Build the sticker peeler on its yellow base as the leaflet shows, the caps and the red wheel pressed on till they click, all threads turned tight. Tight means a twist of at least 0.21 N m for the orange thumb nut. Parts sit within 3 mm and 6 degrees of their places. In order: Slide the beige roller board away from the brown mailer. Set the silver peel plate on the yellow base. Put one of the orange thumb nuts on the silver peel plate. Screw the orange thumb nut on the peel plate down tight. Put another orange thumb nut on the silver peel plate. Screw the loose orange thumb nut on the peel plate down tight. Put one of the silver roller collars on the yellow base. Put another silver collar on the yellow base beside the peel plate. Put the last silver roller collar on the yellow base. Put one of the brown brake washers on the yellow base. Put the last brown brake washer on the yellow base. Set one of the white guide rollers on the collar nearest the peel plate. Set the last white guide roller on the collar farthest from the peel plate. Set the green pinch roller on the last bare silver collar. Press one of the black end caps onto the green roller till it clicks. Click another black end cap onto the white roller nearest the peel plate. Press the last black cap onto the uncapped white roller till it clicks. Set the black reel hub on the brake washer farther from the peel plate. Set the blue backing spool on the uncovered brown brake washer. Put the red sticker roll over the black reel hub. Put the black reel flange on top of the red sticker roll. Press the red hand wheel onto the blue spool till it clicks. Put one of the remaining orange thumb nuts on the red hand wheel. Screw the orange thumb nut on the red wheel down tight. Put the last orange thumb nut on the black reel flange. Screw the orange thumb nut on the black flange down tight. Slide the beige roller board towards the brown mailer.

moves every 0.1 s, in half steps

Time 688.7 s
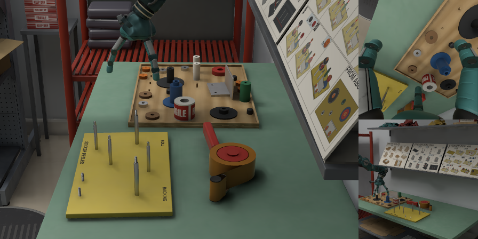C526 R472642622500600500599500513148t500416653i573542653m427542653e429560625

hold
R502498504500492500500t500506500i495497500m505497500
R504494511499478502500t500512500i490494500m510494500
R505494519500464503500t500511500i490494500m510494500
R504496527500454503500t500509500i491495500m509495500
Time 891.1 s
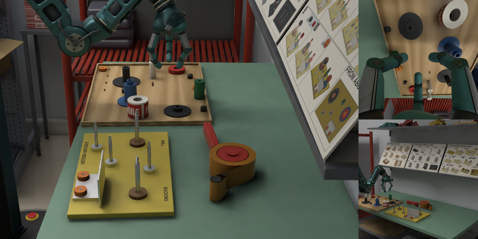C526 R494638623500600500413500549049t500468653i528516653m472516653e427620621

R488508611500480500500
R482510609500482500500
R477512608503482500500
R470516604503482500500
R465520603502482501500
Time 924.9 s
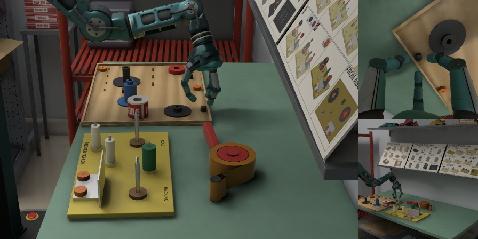C526 R519660609500600500447500585041t500471652i525514652m475514653e444608618

hold
hold
hold
Rt500503500i498499500m503499500
Rt500508500i493496500m507496500
Rt500512500i490494500m511494500
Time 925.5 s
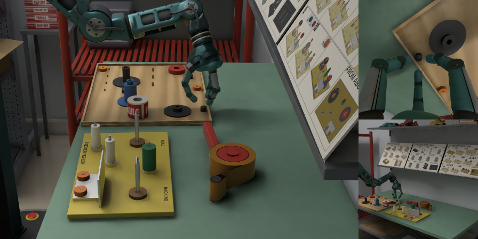C526 R519660609501600500447500585035t500475653i523513652m478513653e444608618

Rt500512500i490494500m511494500
Ri492495500
Rt500509496i489493494m512493494
Rt500502500i498499500m502499500
Rt500502499i497498498m503498498
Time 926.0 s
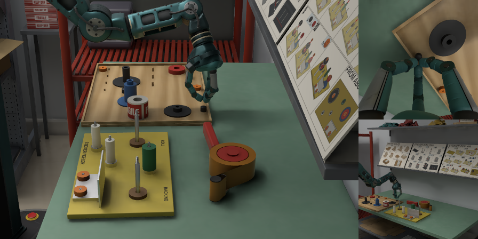C526 R519660609501600500447500585003t500490651i509505650m492504650e444608618

Rt500512494i485491491m515491490
Rt500500501i501501501m499501501
Rt500503499i496498498m504497498
Rt500499501i501501501m500500501
R500502500t500498501i503502502m498501502
R500510500t500501500i500500501m501500500
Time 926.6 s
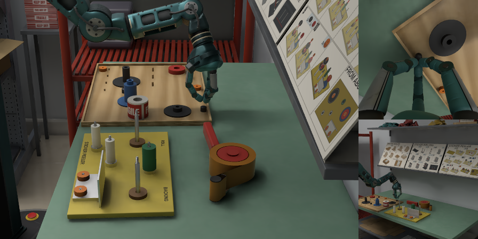C526 R519660609501600500447500585004t500490652i509505651m492505651e444608618

R500520500t500499501i501501502m498501502
R500522500t500499501m498501501
R499518502
R495510509
R492504517
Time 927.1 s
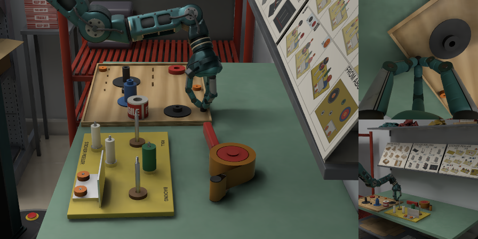C526 R519664610501600500447500585006t500489653i510506653m490506652e443609618

R490500522
R489500527t500499500
R489502527
R488502524
R488500524
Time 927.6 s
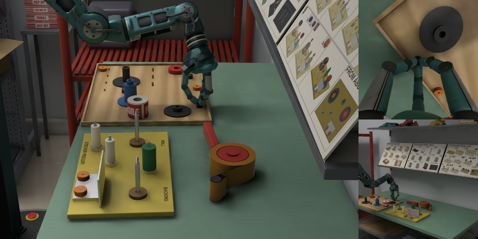C526 R516664616501600500447500585006t500488652i510506653m490506652e441611621

R491500521
R494496513
R499492504
R500486500
R501482498
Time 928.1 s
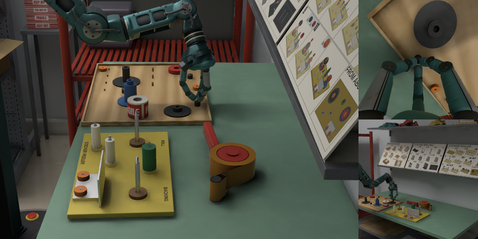C526 R515662619500600500447500585006t500488652i510506653m490506652e440611622

R500486500
hold
hold
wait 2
Rt500498500i503501500m497501500
Rt500492500i507504500m493504500
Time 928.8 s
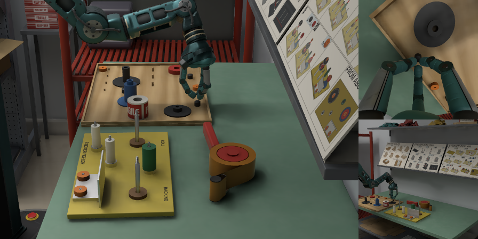C526 R515661619500600500447500585009t500487652i511506653m489506652e440611622

Rt500489500i510506500m490506500
hold
hold
hold
R500502500
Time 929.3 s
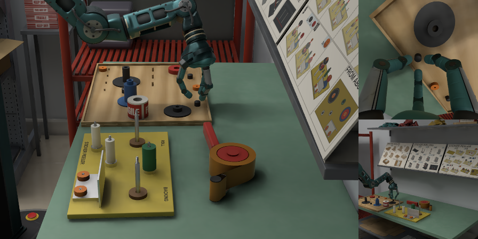C526 R515661619501600500447500585030t500477652i520512653m480512652e440611622

R501514498
R501524498
R501528498
R500524497
R500514500
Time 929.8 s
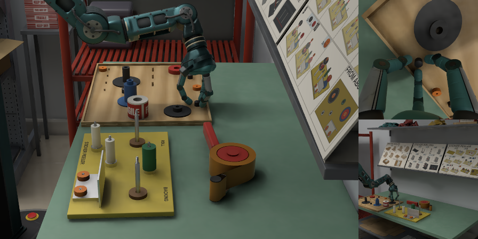C526 R515667618500600500447500585030t500477652i520512653m480512652e440611622

hold
R500500500
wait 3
Rt500505500i495497500m504497500
hold
Rt500505500i495497500m504497500
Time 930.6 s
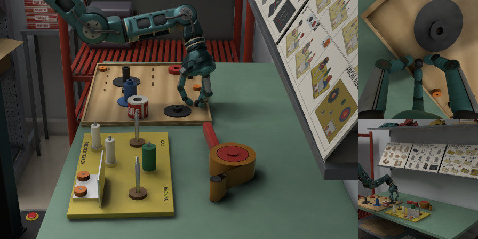C526 R515667618501600500447500585023t500481653i517510653m483510653e440611622

Rt500505500i495497500m505497500
Rt500505500i495497500
Rt500505500i495497500m505497500
Rt500502499i496498498m504498498
Rt500505497i492496495m508496495
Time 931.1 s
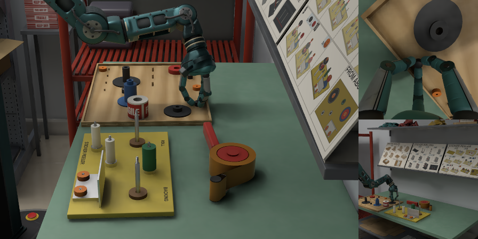C526 R515667618501600500447500585015t500485653i513508654m486508654e440611622

R501488498
R501462496m507496496
R502436478
R503426451
R502432424
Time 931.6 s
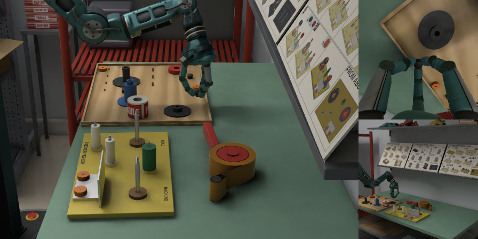C526 R515656614501600500447500585014t500485652i513507652m486508652e441611620

R500444408
R496456397
R493466394
R487474392
R483478394
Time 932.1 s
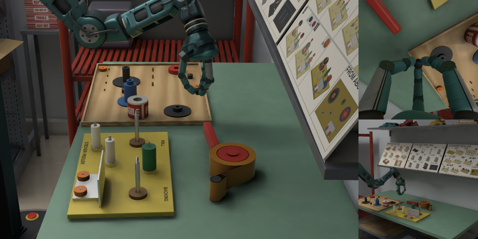C526 R514645591501600500447500585014t500485652i513507652m486508652e442610608

R479482393499500502500
R475484395
R469488395
R465490394
R458492396
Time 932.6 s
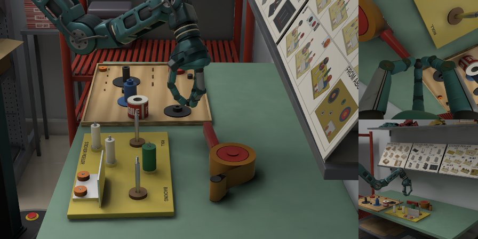C526 R507641561500600500447500585014t500485652i513507652m486508652e440610594

R455494399
R450498400
R447500403
R445502406
R441504411
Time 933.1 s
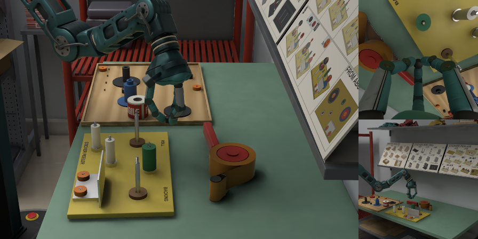C526 R494641536500600500447500585014t500485652i513507652m486508652e433610582

R445508422
R455512441
R472512465
hold
hold
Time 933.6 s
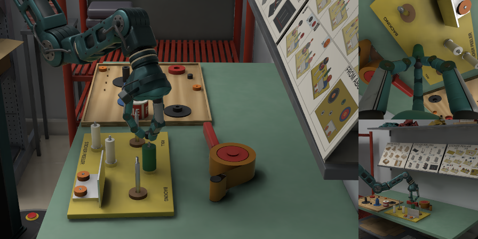C526 R484643522500600500447500585014t500485652i513507652m486508652e428611576

hold
R500500500
hold
R498500499
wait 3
R499510502
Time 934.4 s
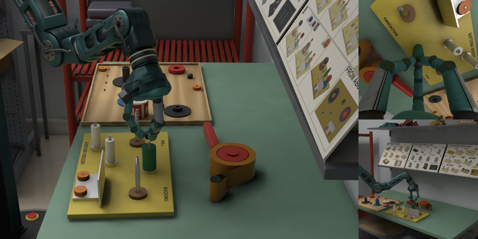C526 R484643522500600500447500585014t500485652i513507652m486508652e428611576

R497518500
R497524500
R500520500
R502512501t500506497i494496497m506496497
R500506500
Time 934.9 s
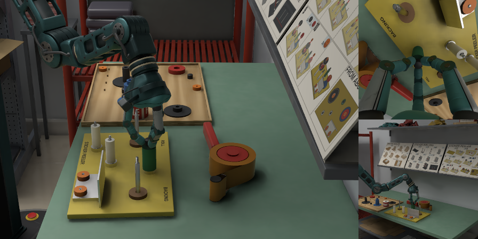C526 R484647523500600500447500585014t500485652i513507652m487508652e427612577

hold
hold
Rt500508496i490494494m510493495
Rt500518490i478486485m522486486
R500504500t500529481i466480471m534480472
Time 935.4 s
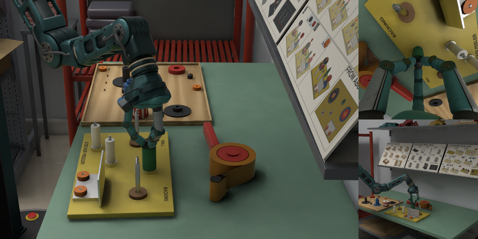C526 R484648523500600500447500585013t500486652i512507652m487508652e427613577

R500510500t500532478i463478466m537478466
R500514500t500531478i463478465
R499516502
R499520502i464479466
R499524502i464479467
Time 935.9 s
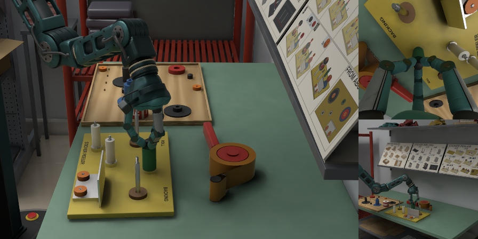C526 R484649522501600499447501585010t500487651i511507651m488507651e427613578

hold
hold
R500514500
R500506500
R500498500
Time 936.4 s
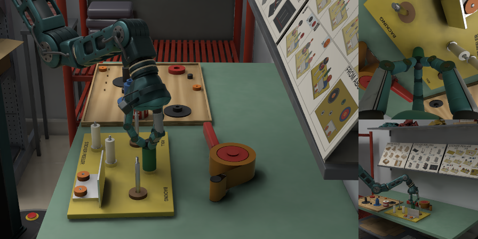C526 R484649522500600500447501585010t500487651i511507651m488507651e427613578

R499492502t500530479i463479466
R499492502
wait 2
Rt500516491i479488486m521488486
Rt500501500i499500500m501500500
Rt500499500i501500500m499500500
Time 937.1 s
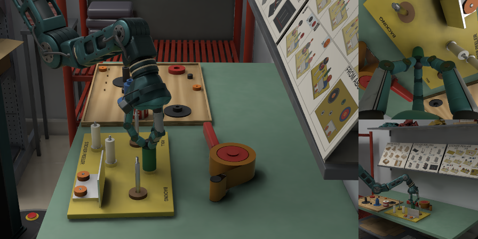C526 R484648523500600500447500585012t500486651i512507652m487507652e427613578

R498494499t500499499i501500499m499500499
Rt500499499i501500499m499500499
Rt500499499i501501499m499501499
Rt500494500i506503500m496503500
Rt500494501m495503501
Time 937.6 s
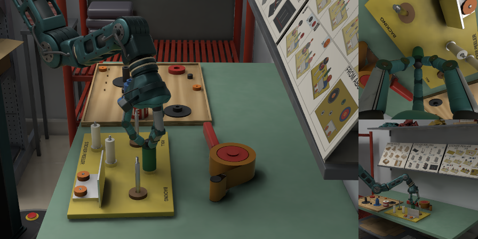C526 R484647522500600500447500585020t500482651i515509651m484509652e427612577

Ri505503501m496502501
hold
R507492508
R516476518
R534468538500498500500
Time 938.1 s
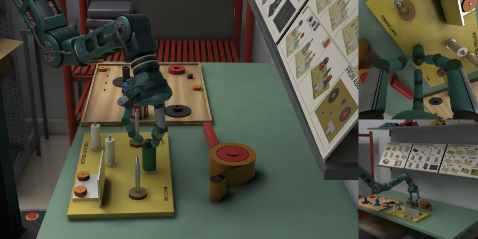C526 R485645524500600500447500585029t500477652i520511652m480511652e428612578

R554476564500494500500
R569488587
R571494593500494500500
R566496597500494500500
R560498597502494501500
